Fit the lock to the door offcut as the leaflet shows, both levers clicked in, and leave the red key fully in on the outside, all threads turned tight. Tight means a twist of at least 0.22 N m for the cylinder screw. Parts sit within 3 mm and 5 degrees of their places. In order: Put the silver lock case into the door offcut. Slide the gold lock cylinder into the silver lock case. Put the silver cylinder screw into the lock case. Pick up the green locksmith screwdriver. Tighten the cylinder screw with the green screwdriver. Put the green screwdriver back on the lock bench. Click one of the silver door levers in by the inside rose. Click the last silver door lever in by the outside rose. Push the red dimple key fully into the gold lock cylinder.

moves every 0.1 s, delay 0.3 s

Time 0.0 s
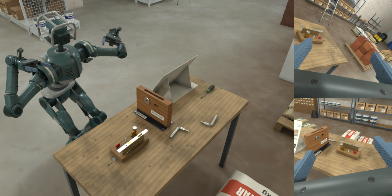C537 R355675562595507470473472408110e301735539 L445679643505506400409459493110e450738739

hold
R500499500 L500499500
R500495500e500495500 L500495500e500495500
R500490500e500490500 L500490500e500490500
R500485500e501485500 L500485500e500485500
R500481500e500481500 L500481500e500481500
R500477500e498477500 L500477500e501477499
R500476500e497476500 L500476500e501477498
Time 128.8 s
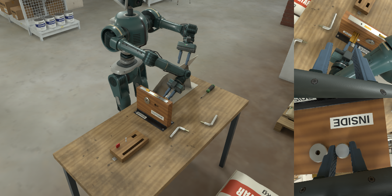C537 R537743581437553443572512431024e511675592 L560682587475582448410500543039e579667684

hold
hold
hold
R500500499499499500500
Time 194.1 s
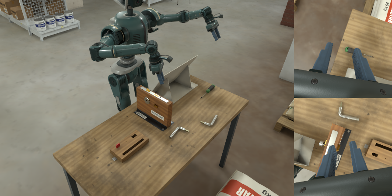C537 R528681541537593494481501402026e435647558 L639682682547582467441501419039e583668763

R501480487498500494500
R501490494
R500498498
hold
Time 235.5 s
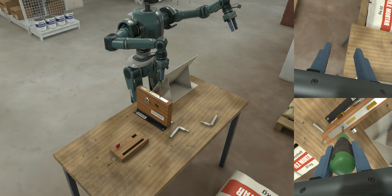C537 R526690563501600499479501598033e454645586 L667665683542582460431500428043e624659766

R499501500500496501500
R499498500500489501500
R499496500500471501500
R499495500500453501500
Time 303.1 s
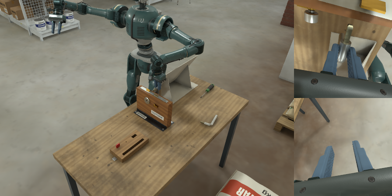C537 R343665670488582444402500520036e371652765 L524735592507600506428501570018e587669621

L500511500
hold
L500500500
hold
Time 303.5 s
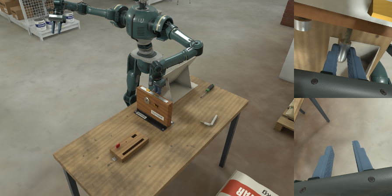C537 R343665670488582444402500520036e371652765 L524744592507600506428501570018e586672621

hold
L499500499499500500500
L498501498498500501500
L496501497e498497498
L496500497
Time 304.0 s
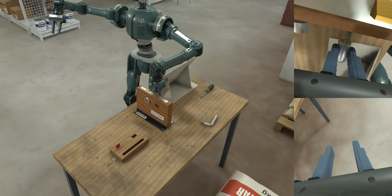C537 R343665670488582444402500520036e371652765 L524745592507600505428501570018e586672621

L496499496
L497499496
L496499496
L496499496
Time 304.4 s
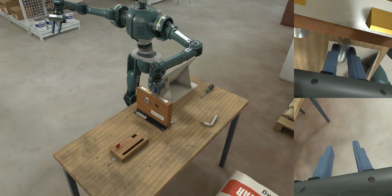C537 R343665670488582444402500520036e371652765 L522745591506600504428501570018e585671620

L496499496
L496499497
L496499497
L497499496
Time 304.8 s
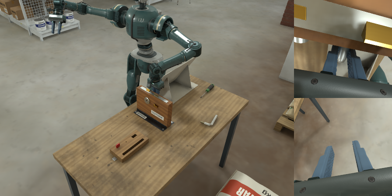C537 R343665670488582444402500520036e371652765 L520745589506600504428501570018e583672619

L497499496
L496499496
L496499496
L496500496
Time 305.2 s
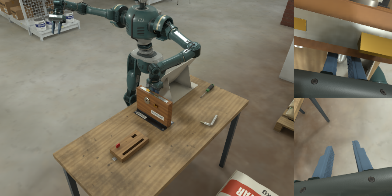C537 R343665670488582444402500520036e371652765 L519745588506600504428501570018e582673618

L496500496
L500500500
hold
hold
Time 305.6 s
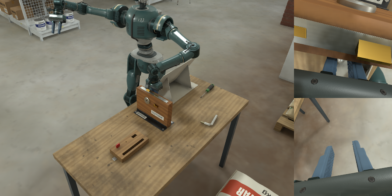C537 R343665670488582444402500520036e371652765 L518745587507600505428501570018e580673617

hold
hold
hold
L499499499
L497499497
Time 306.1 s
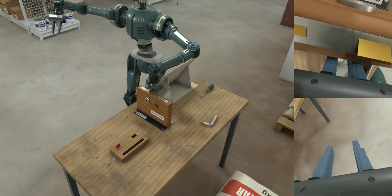C537 R343665670488582444402500520036e371652765 L518745587506600504428501570018e581673617

L496499496
L494499494
L493499493
L492499491
L491499490
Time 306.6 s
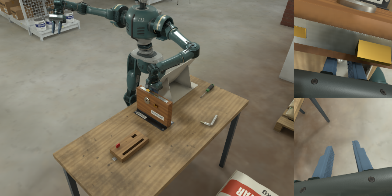C537 R343665670488582444402500520036e371652765 L518745587507600506428501570018e580673617

L489499489
L488499487
L499501499500500500500
hold
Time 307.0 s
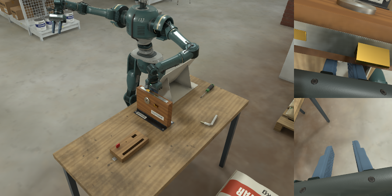C537 R343664670488582444402500520036e371652765 L518745587509599507428501570018e579674616

hold
hold
hold
hold
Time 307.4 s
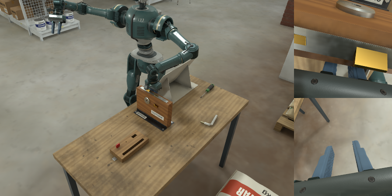C537 R343665670488582444402500520036e371652765 L517745586509599507428501570018e579674616

L501500501
L502500502502500499500
L503500503502500498500
L504500504
L500500500501500499500
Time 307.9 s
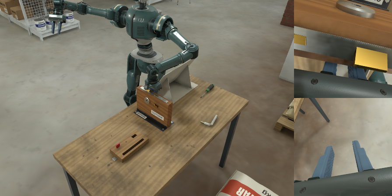C537 R343665670488582444402500520036e371652765 L517745586509599508428501570018e579674616

hold
hold
hold
L501500501
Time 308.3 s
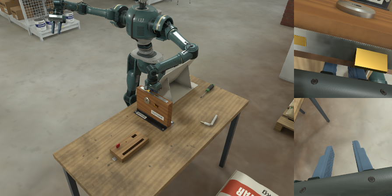C537 R343665670488582444402500520036e371652765 L517745586510599508428501570018e578674616

hold
L501501501501500499518
hold
hold
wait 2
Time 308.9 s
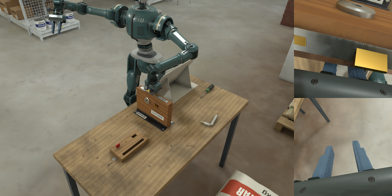C537 R343665670488582444402500520036e371652765 L518745586510599509428501570023e578674616

hold
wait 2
L501487500501500499500
L503473500501500499507
L511466496500499499500
